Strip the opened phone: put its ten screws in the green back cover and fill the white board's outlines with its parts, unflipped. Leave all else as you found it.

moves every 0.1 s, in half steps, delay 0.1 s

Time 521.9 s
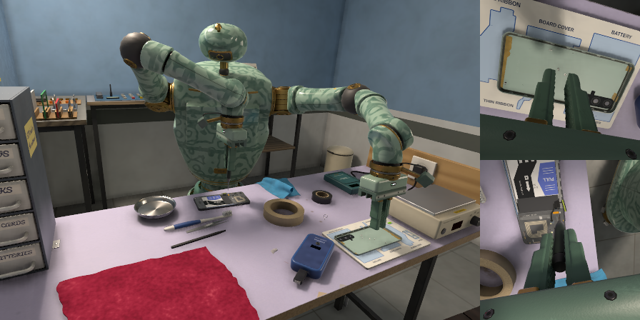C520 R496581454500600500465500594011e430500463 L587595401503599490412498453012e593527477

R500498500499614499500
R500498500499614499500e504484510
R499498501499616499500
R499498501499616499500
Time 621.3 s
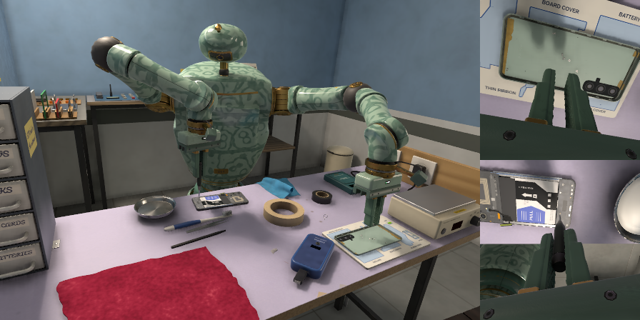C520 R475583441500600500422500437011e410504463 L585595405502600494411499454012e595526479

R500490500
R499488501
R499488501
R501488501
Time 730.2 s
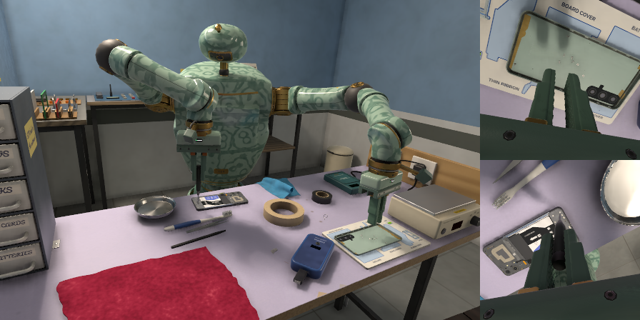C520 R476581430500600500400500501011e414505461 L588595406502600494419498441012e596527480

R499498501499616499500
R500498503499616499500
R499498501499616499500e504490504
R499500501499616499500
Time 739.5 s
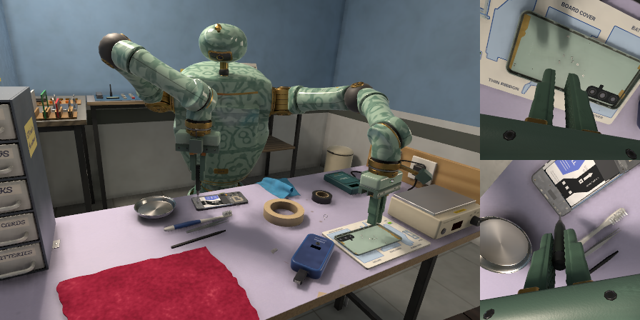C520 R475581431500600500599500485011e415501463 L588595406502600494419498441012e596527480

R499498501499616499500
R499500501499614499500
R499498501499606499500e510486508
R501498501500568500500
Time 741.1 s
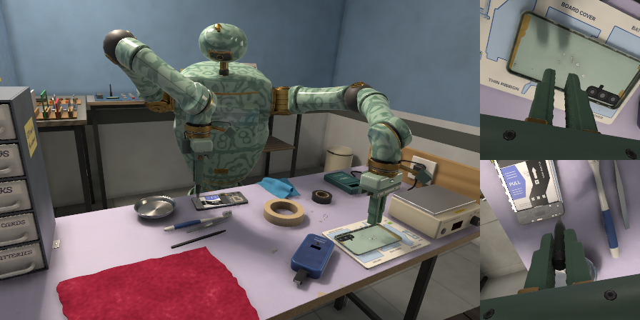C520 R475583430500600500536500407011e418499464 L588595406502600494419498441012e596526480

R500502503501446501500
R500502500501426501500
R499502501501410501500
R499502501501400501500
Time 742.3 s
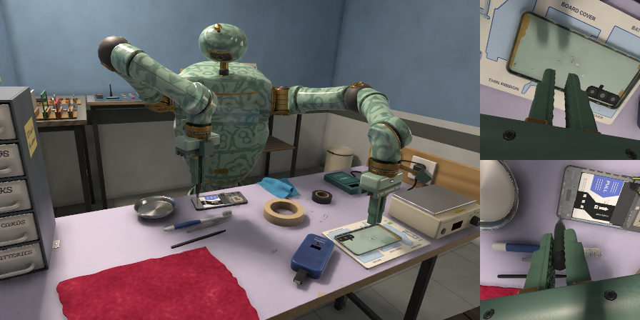C520 R475583430500600500565500576011e415503462 L588595406502600494419498441012e596527480

R499500501501394501500
R500500500501394501500
R500500500501394501500
R500500500500394500500
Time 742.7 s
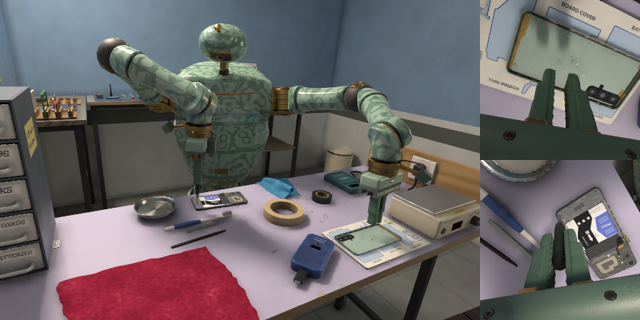C520 R475583430500600500490500599011e414505461 L588595406502600494419498441012e596527480

R500500500500394500500
R500500500500394500500e500500500
R500500500501394501500
R500500500501394501500
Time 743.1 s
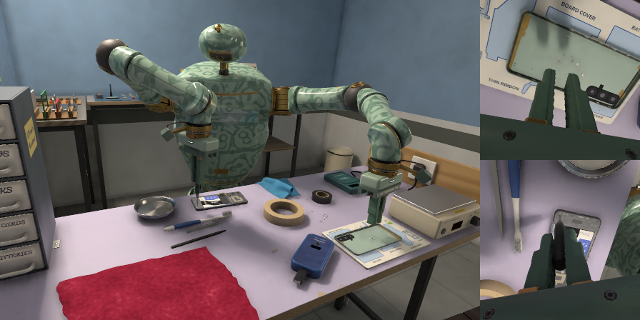C520 R475583430500600500421500561011e414505461 L588595406502600494419498441012e596527480

R500500500500394500500
R501500501500394500500
R501500501500394500500
R501500501501400501500
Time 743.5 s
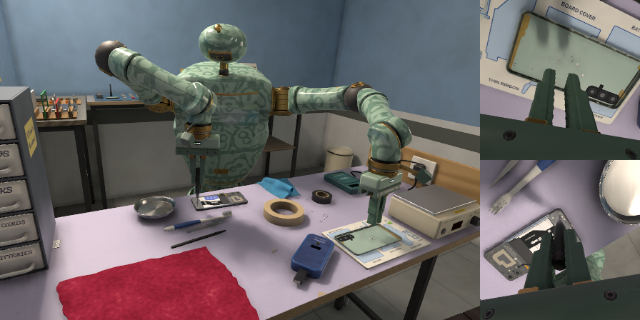C520 R475583430500600500401500486011e413506461 L588595406502600494419498441012e596527480

R500500500501438501500
R500500503500478500500
R500500503
hold
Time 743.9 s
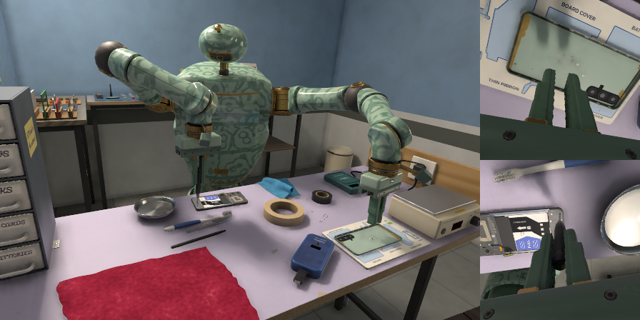C520 R475583430500600499414500450011e413507460 L588595406502600494419498441012e596527480

hold
R500498500
hold
R499496501
hold
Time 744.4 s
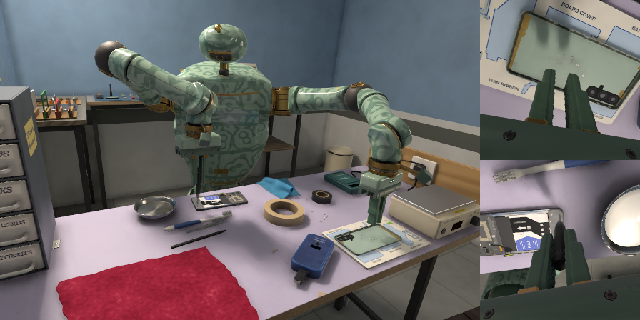C520 R475583430500600500413500450011e413507460 L588595406502600494419498441012e596527480

hold
R501496501
hold
R499496501
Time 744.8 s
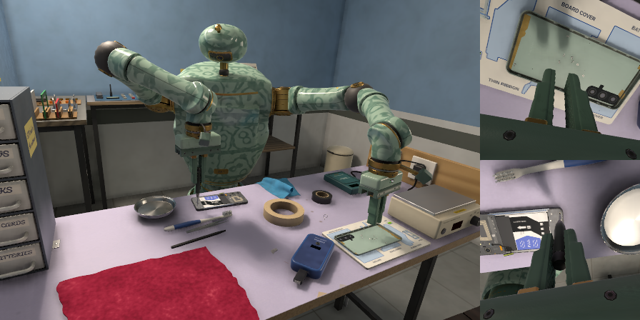C520 R475582430500600500413500450011e413507461 L588595406502600494419498441012e596527480

R499496501
R499494501
R501492501
R501490501
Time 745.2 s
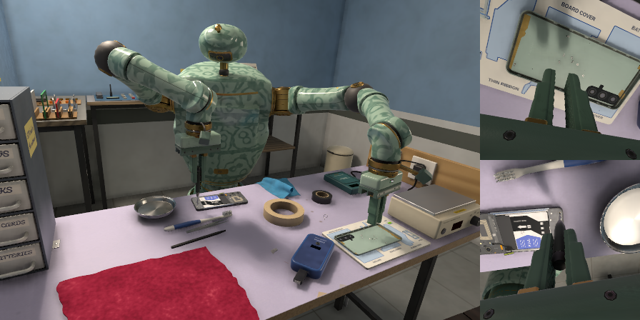C520 R475582430500600500413500450011e413506461 L588595406502600494419498441012e596527480

R500488500
R499488501
R499488501
R500488503
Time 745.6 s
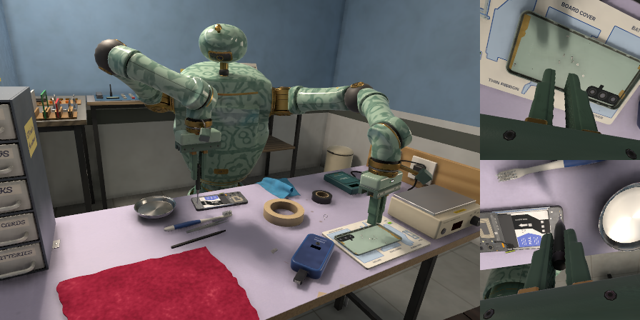C520 R475580430500600500413500450011e413505461 L588595406502600494419498441012e596527480

R501488501
R500492500
R499496501
hold
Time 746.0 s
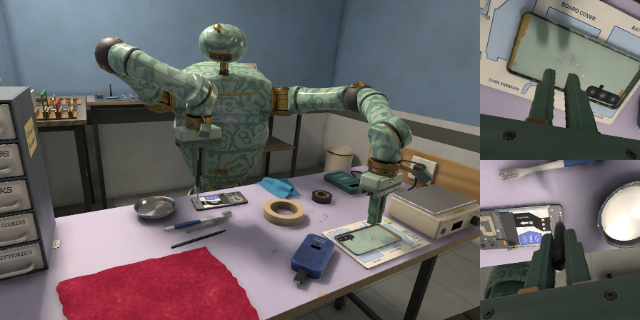C520 R475578430500600500413500450011e413504462 L588595406502600494419498441012e596527480

hold
R501498501
L494498503500498500503
L470498506504496504500
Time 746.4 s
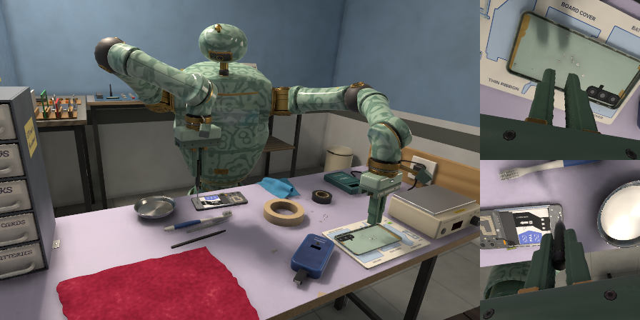C520 R475577430500600500413500450011e413504462 L588595406502600494419498441012e596527480

R499498501 L441498510511496509495
L417498516515494511500
L403498518518492514500
L396498519518492516500
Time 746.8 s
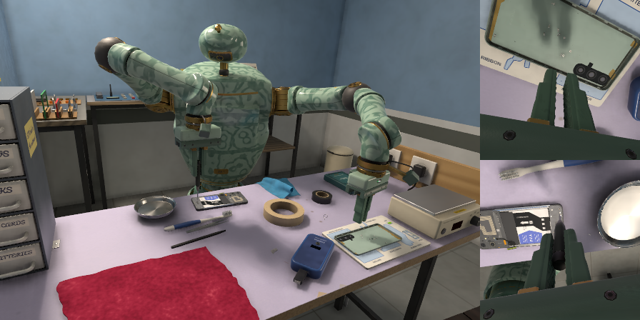C520 R475577430500600500413500450011e413504462 L576595408497600501422499438009e593526477

L393496519518492516500
L394496521518492516500
L393496519518492516500
L393498519518490516500
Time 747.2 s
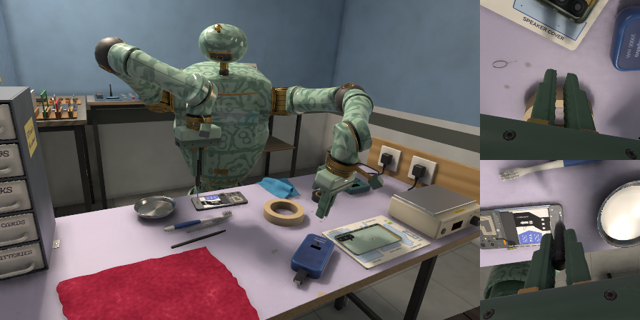C520 R475577430500600500413500450011e413504462 L553594412485598514426499433009e585527472

L394496518519490518500
L394494518518492519500
L394496518515492519500
L394496518515492519500e458518481
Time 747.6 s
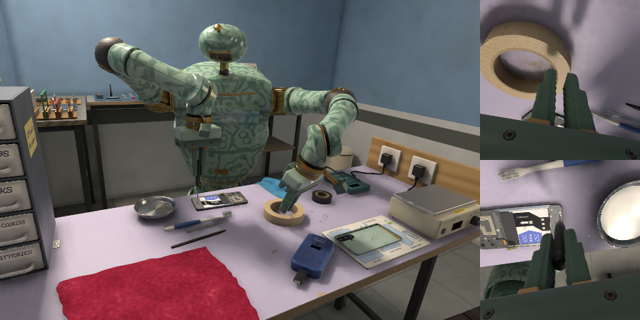C520 R475577430500600500413500450011e413504462 L530594417472592526431500428009e576531467

L394494518516492518500e453514484
L393494516515492519500
L393496516515492519500
L394496518515490519500
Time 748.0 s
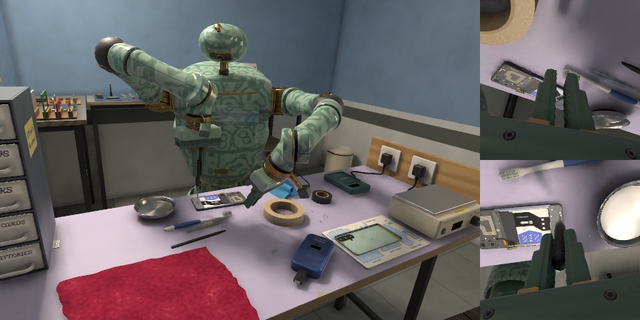C520 R475577430500600500413500450011e413504462 L507593421459584535436500424009e566535463

L397498518513490518500
L411512524509494513500
L428526531505498509500
L449526527501498504500
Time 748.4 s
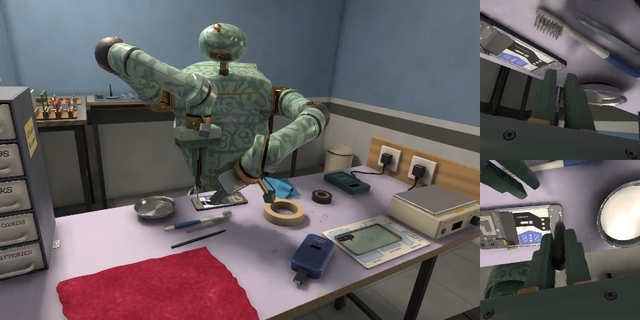C520 R475577430500600500413500450011e413504462 L485594425447575540440501420009e556541461

L465518521
L475508520
L479502516
L490500509
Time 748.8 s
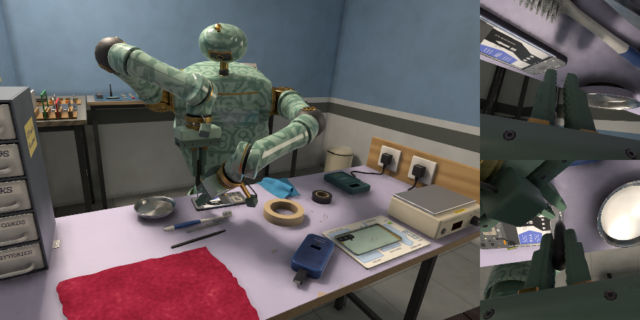C520 R475577430500600500413500450011e413504462 L476598431446573541441501419009e554545461

hold
L500498500
hold
L499498501499500501497
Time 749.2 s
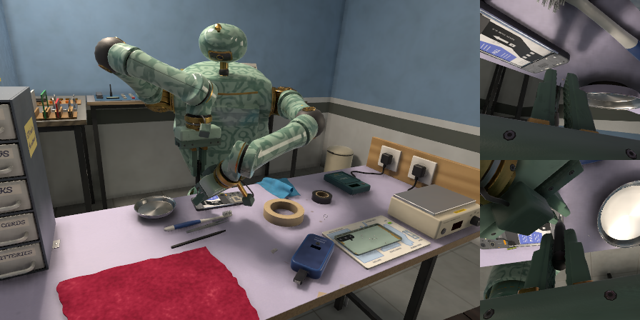C520 R475577430500600500413500450011e413504462 L474598432445573540441500419009e554545461

hold
hold
L501498501500500500497
hold
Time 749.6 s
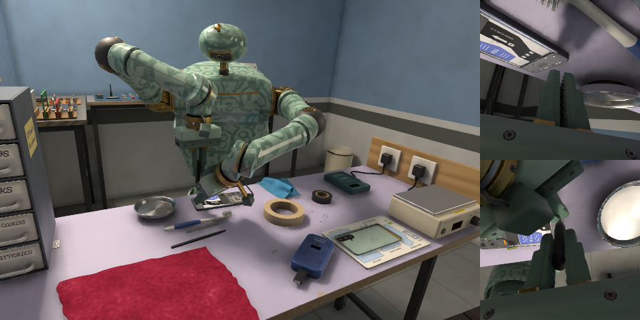C520 R475577430500600500413500450011e413504462 L474598432445573540441500419003e554545461

hold
R499494501
R499488501
R499482501 L501500501500500500509
R500478500
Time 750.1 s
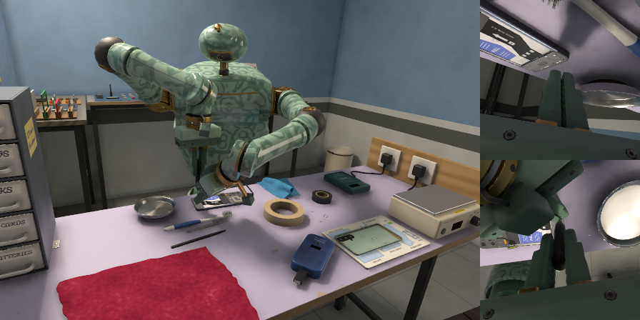C520 R475577430500600500413500450011e413504462 L474598432445573540441500419001e554544461

R500480500 L501506501500500500509
R500488500
hold
hold
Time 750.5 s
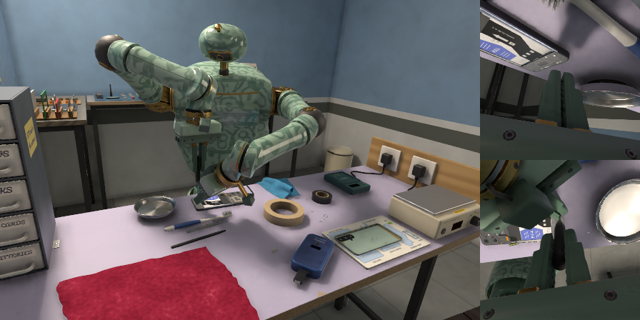C520 R475574430500600500413500450011e413503463 L474598432445573540441500419001e554545461

L500500503500500500497
hold
L500498500
hold
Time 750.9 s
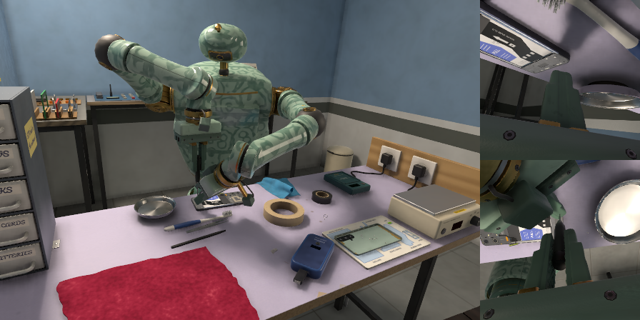C520 R475574430500600500413500450011e413502463 L474598432445573540441500419000e554545461

hold
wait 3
L520490487500500500510
L541484474
L544482471
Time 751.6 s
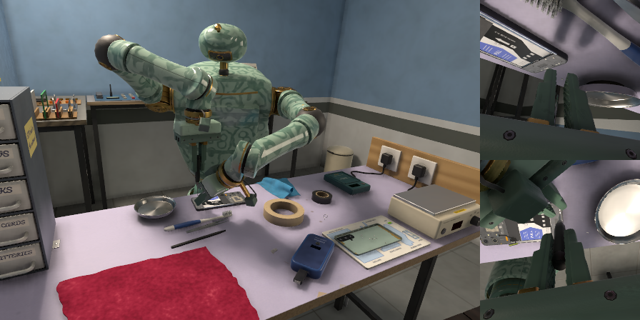C520 R475574430500600500413500450011e413503463 L477597429445573540441500419010e555544461

L536486478
L520492487
L506496497
hold
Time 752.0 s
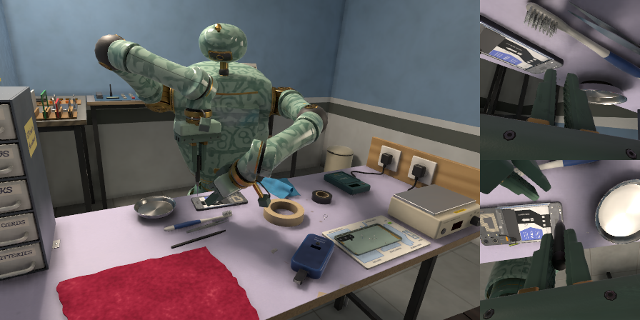C520 R475574430500600500413500450011e413503463 L483595425445573540441500419010e556543461

hold
R483500511
R464504520
R452506525
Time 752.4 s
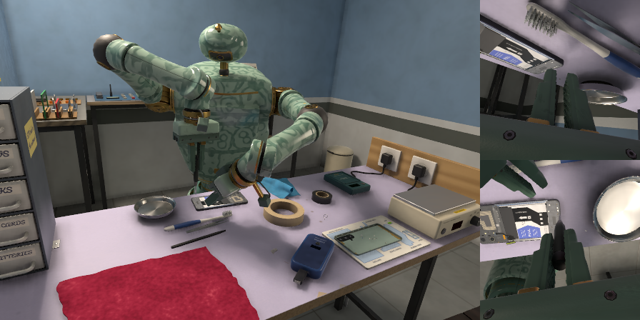C520 R473574432500600500413500450011e411502463 L483595425445573540441500419010e556543461

R451508526
R455512525501498501500
R459518524
R468524518
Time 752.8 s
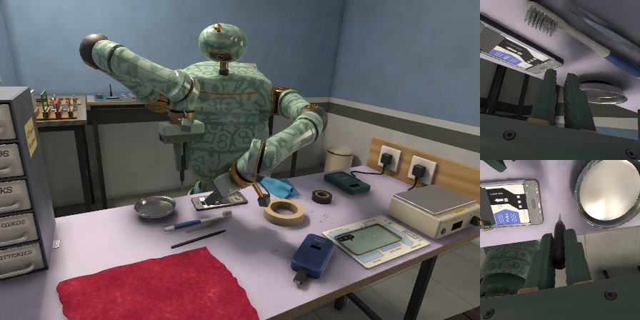C520 R463577437500600500414500449011e401503466 L483595425445573540441500419010e556543461

R478524512
R490516507
hold
hold
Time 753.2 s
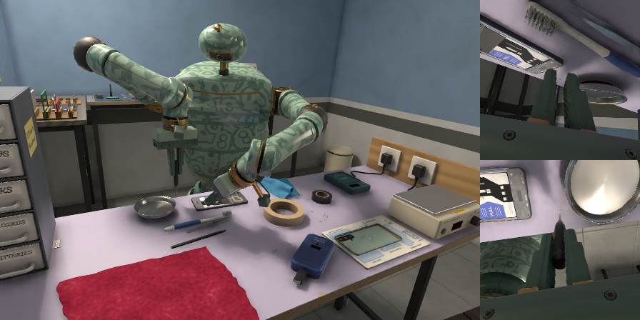C520 R459581439500600500414500449011e396505467 L483595425445573540441500419010e556543461

hold
R493506498
R489514497
R490512498
R497502500499500499500
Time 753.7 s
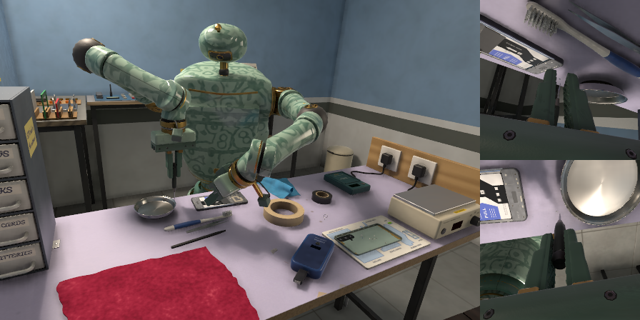C520 R457583438499600500414500449011e395506467 L483595425445573540441500419010e556543461

hold
hold
hold
R500502503
R500504503
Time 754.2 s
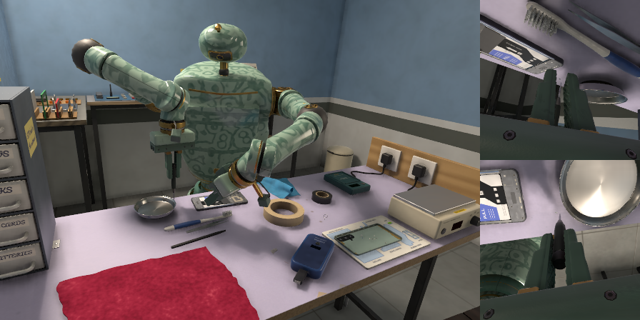C520 R457584438500600500414500449011e394506467 L483595425445573540441500419010e556543461

R500506500
R500506500
R501506501
R501498501
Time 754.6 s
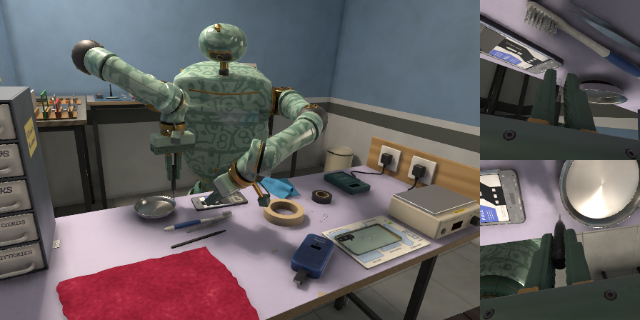C520 R457585438500600500414500449011e395507467 L483595425445573540441500419010e556543461

hold
hold
R499498501
hold
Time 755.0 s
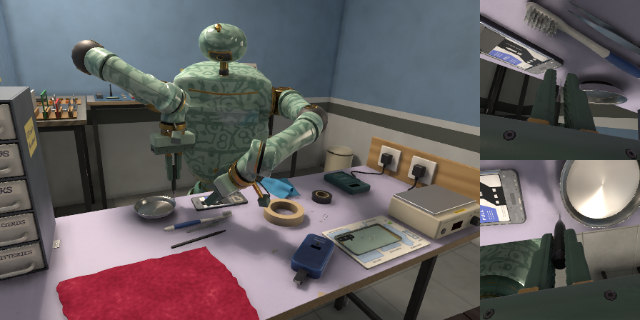C520 R457585438500600500414500449011e395507467 L483595425445573540441500419010e556543461

hold
hold
hold
hold
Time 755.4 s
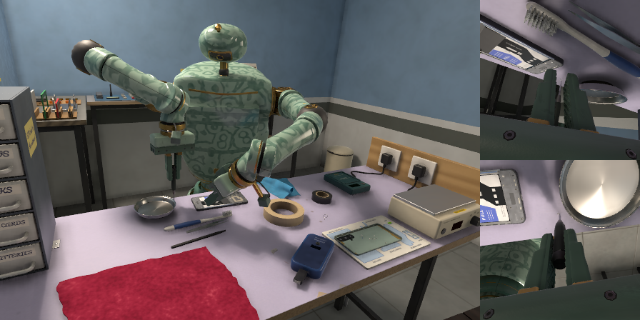C520 R457585438500600500414500449011e394507467 L483595425445573540441500419010e556543461

R500496503501500501500
hold
R501498501
hold
